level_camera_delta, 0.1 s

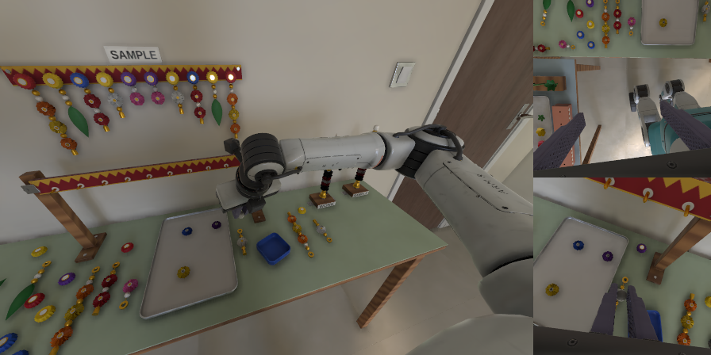R -74 352 361, -26 87 43, 86 1 51, 16. L -323 132 -32, 0 100 0, 90 0 43, 128. Head -26 33. Camera 510, 0 55 83, 100 0 0

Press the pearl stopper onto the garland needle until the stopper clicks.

R539474526500507499484 L500500500500500500500 E501500
